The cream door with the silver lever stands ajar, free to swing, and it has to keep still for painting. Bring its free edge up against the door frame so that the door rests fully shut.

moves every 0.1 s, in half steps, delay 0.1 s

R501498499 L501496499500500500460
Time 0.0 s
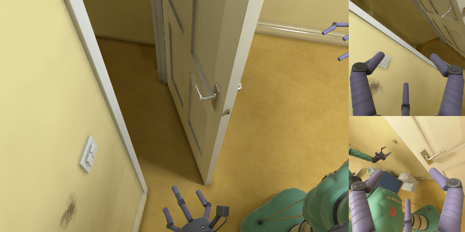C563 R620721428413519454456515589102e700644405 L495724306459522589588537531102e561633261

L508498506497500497460
L518498516492498494460
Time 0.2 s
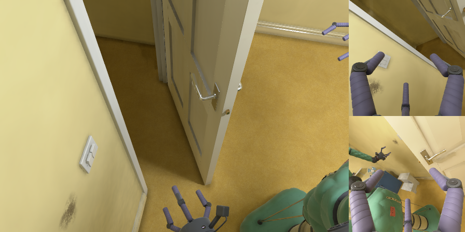C563 R620721428413519454456515589102e700644405 L495724306459522589588537531102e561633261

L531500531485498490500
R504496499 L541498541479496484500
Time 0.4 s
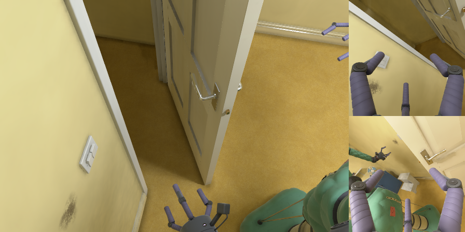C563 R620721428413519454456515589102e700644405 L495724307459524588588536531102e562632262

L552500556473494478460
L561500566468492476460
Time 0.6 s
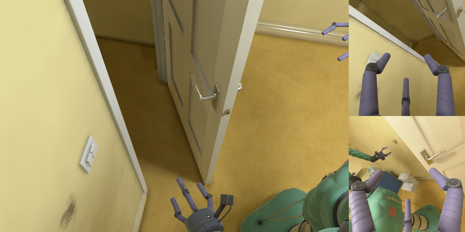C563 R620721428413519454456515589102e700644405 L499724312460533585589534529072e566629264

L571502579465490473460
L577500587466490471460
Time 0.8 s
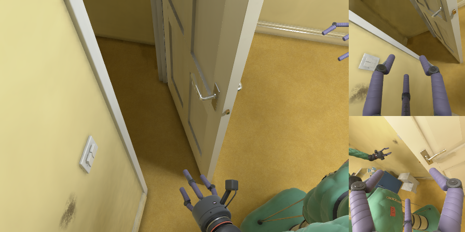C563 R620721428413519454456515589102e700644405 L504725318460544581591530529062e572624267

L581500591466486471460
L582500596468486470460
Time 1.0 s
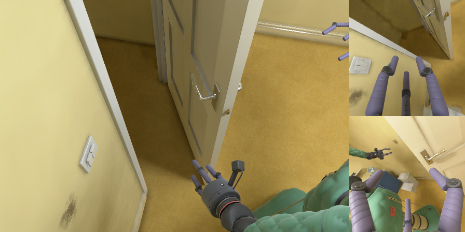C563 R621721428413519454456515589102e701644405 L511725325462555574592525529036e580620270

L584500597471484473473
L582500599475482474500
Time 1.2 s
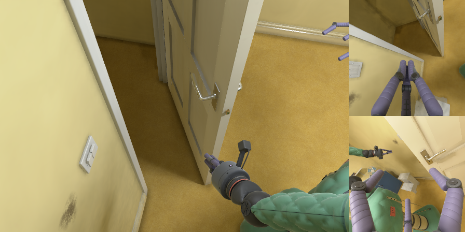C563 R621721428413519454456515589102e701644405 L518725334464565567593520531002e588617270

L581500600478480477500
L579498604479478479500
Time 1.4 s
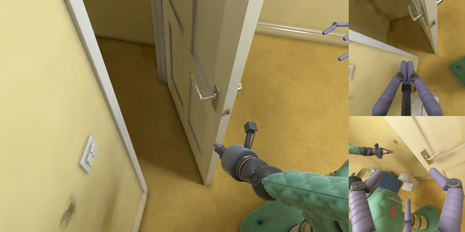C563 R621721428413519454456515589102e701644405 L525725342465572560592516535002e591617268

L578498608483478480500
L579498613486478483500
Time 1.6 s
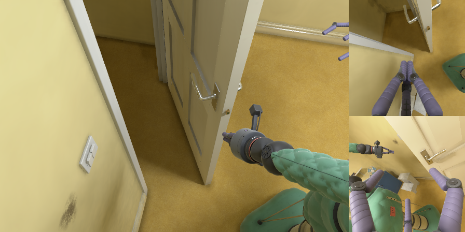C563 R621721428413519454456515589102e700644405 L531726351466578552591512540002e589617268

L578500614490476487500
L575498617493474490500
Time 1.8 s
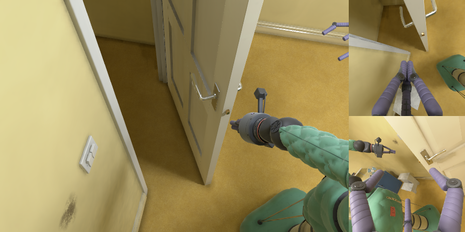C563 R621721428413519454456515589102e700644405 L538726361467582547588510546002e584617271

L569496620496474493500e472518600
L564496622500472494500
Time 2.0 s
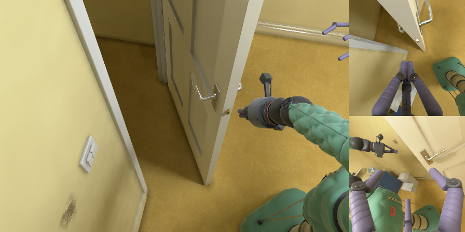C563 R621721428413519454456515589102e700644405 L542726368466584543586509551002e581618278

L557498624503472500500
L548498626506470503500
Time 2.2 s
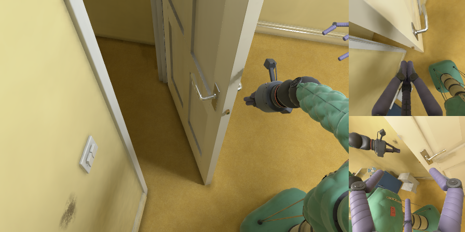C563 R621721428413519454456515589102e701644404 L549726382463585538580508560002e579620287

L535496628507470507500
L518496627510470510500
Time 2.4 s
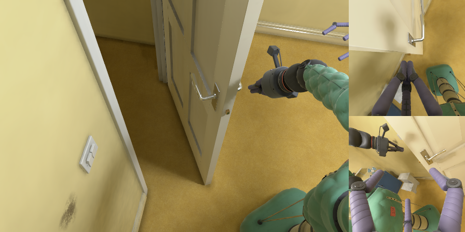C563 R621721428413519454456515589102e701644404 L553726393459584536574508567002e579622298

L497496617511470514500
L471496596510472516500
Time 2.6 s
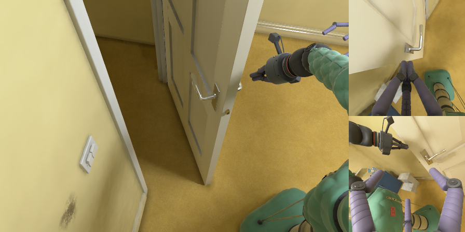C563 R621721428413519454456515589102e701643404 L555726404453582533567509573002e580624309

L450494569510476516500
L436494537510480516500
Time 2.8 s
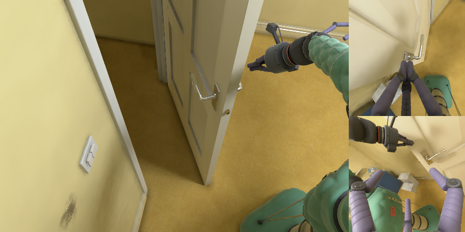C563 R621721429413519454456515589102e701643404 L553726412447579531561510579002e581627319

L431494512508484514500
L434496492506490511500
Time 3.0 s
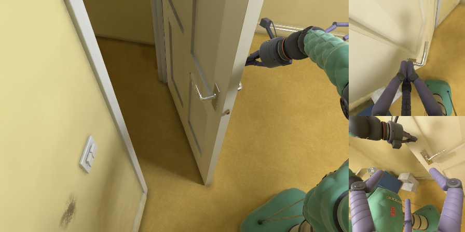C563 R621721429413519454456515589102e701643404 L547726416442576530555510583002e580630324

L437496481504494510500
L435498474503494509500
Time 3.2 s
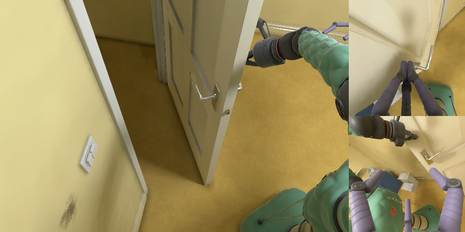C563 R621721428413519454456515589102e701643404 L542725415439573529553510584002e579631325

L425496472504494510500
L408496469504492510500
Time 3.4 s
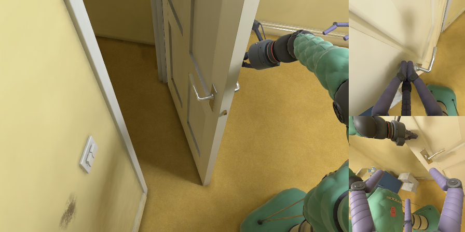C563 R621721428413519454456515589102e701643404 L537726414437572529551511585002e577632324

L401496468503494511500
L397496469503492511500
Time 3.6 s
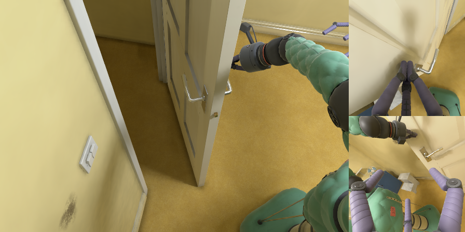C563 R621721428413519454456515589102e701643404 L529726412434569529549511586002e575632323

L397496472504492513500
L400498475504492513500
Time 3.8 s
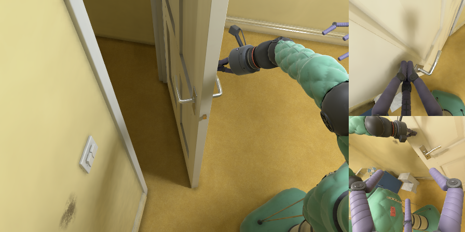C563 R621721428413519454456515589102e701643404 L520725409431567528547512587002e572633321

L400498478503492514500
L397498480503494514500
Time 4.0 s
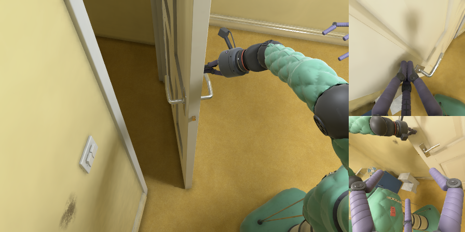C563 R621721428413519454456515589102e701643404 L512726408428564527544513589002e569635321

L396498482503494514500
L396498485503494514500
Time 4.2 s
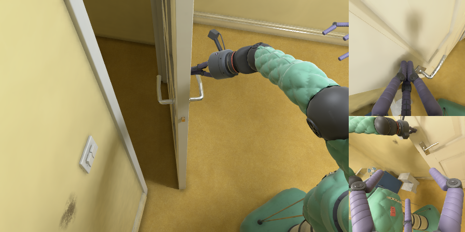C563 R621721428413519454456515589102e701643404 L503726406425561526542514590002e567637321

L395496488501492513500
L397496492501492513500
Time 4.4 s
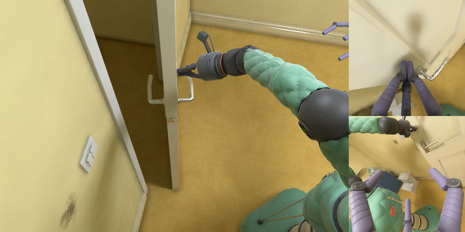C563 R621721428413519454456515589102e701643404 L494726406422558525540515590002e564639321

L397496495503492511500
L398496496503494514500
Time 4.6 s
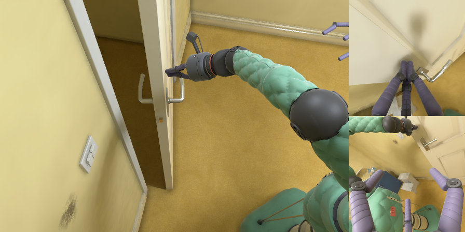C563 R621721428413519454456515589102e701643404 L485726405420555523537516591002e561642323

L401496499503494514500
L408496500501494513500
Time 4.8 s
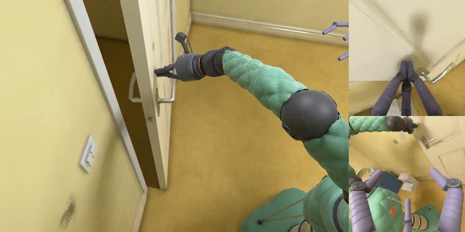C563 R621721428413519454456515589102e701643404 L477726405417552521535517592002e558645324

L417496503501494510500
L428496503501494510500
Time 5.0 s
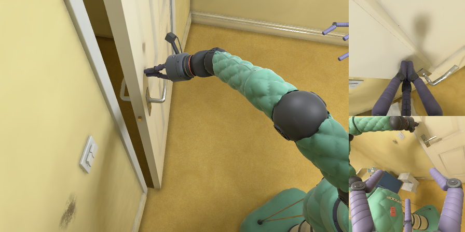C563 R621721428413519454456515589102e701643404 L469726405415549520532518593002e555648326

L438498505503496509500
L446498505501496507500
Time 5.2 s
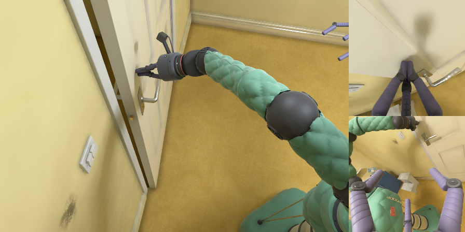C563 R621721428413519454456515589102e701643404 L462726406414547518530519594002e552652328

L452496505501498507500
L459496504
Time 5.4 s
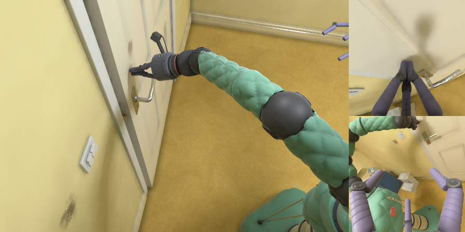C563 R621721428413519454456515589102e701643404 L458726407412545518529519594002e550655329

L462496504
L465496504
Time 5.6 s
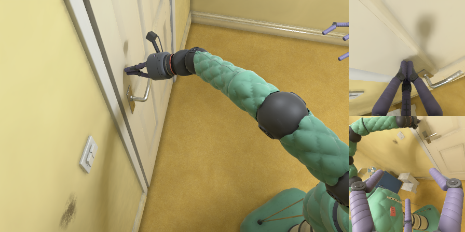C563 R621721428413519454456515589102e701643404 L454726407412544517528519594002e549657330

L465496504
L453496507
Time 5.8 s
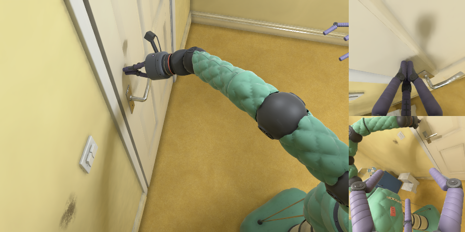C563 R622721428413519454456515589102e701643404 L454726407412544517528519594002e548658331

L445496509
R492500500 L442496509
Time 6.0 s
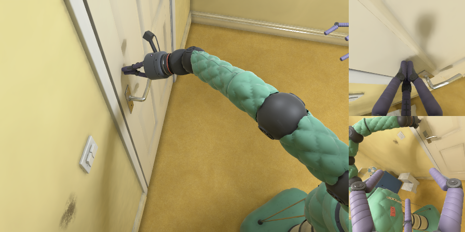C563 R622721428413519454456515589102e701644404 L452726408412544517528519594002e548660332

R492500500 L445496509
L460496505
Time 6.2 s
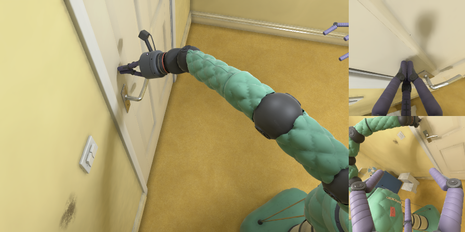C563 R621721428413519454456515589102e700644405 L449726408411544517527519594002e546662333

R494498500
hold
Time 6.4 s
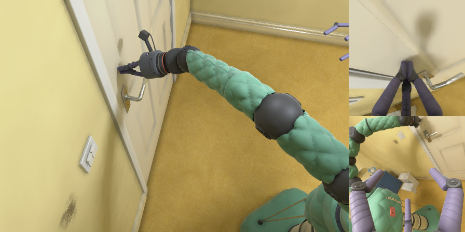C563 R622721428413519454456515589102e700644405 L449726408412544517527519594002e546662333

hold
hold
L476496501500502497540
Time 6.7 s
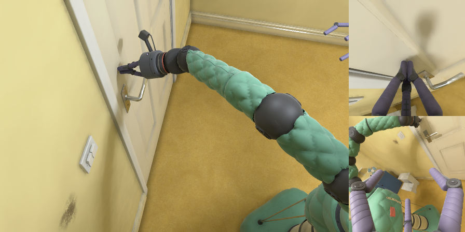C563 R622721428413519454456515589102e700644405 L449726408412544517527519594002e546662333

L494498497499502493540
L524498488499502487540
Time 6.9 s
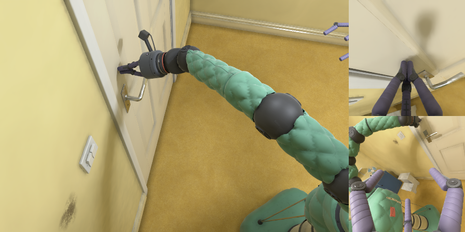C563 R621721428413519454456515589102e700644405 L449726408412544517528519594002e546662333

L557500478497502483540
L591500464496502479540
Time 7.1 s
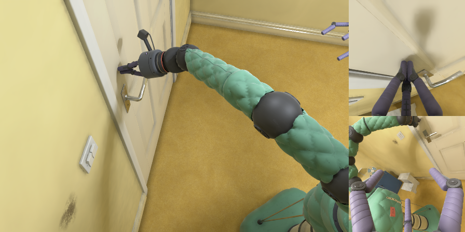C563 R620721429413519454456516589102e700644405 L450726408414548517528519594004e547660332

L614494456496500479540
L617492450496500479540
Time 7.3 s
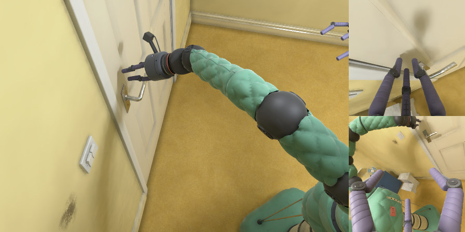C563 R620721429413519454456516589102e700644405 L457727405417553517530518594036e549654329

L611498450496500479540
L601502452497500480539
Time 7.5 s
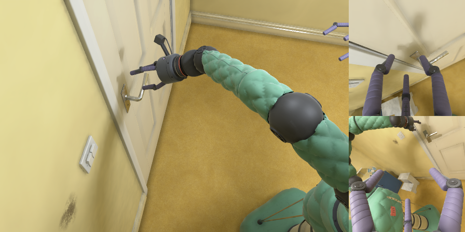C563 R621721428413519454456515589102e701643404 L468726401420558516531517593070e552648325

L592502452496498482500
L574500458496498484500
